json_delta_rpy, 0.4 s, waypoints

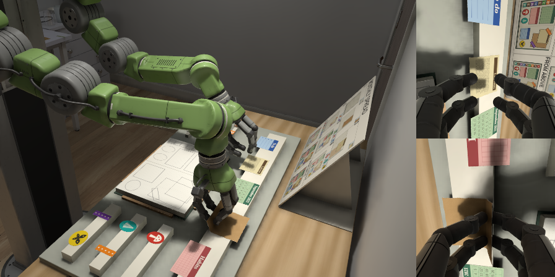R 645 -86 56, 14 0 -99, -99 -1 -14, 0, tips 18 -4 146, 18 11 146, -18 11 146, -18 -5 146. L 614 174 86, 57 1 -82, 82 1 57, 22, tips 18 19 147, 18 -19 146, -18 -19 146, -18 19 146. Base. Camera 868 -663 657, -35 77 -53, 90 43 5

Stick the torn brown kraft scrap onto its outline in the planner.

{"right": {"position": {"x": 2.1, "y": 0.0, "z": 16.4}, "rotation": {"roll": -0.1, "pitch": -0.3, "yaw": 0.0}, "thumb": {"thumb_x": 0.0, "thumb_y": 10.6, "thumb_z": -5.5}, "index": {"index_x": 0.0, "index_y": -16.5, "index_z": -7.5}, "middle": {"middle_x": 0.0, "middle_y": -14.9, "middle_z": -6.1}, "ring": {"ring_x": 0.0, "ring_y": 12.7, "ring_z": -7.6}}, "left": {"position": {"x": 0.1, "y": 0.2, "z": -0.6}, "rotation": {"roll": 0.0, "pitch": 0.2, "yaw": 0.1}, "index": {"index_x": 0.0, "index_y": -0.2, "index_z": 0.5}, "middle": {"middle_x": 0.0, "middle_y": -0.2, "middle_z": 0.5}, "ring": {"ring_x": 0.0, "ring_y": 0.2, "ring_z": 0.5}}, "base": {"forward": -0.3, "left": -0.4, "turn_left": 0.0}}
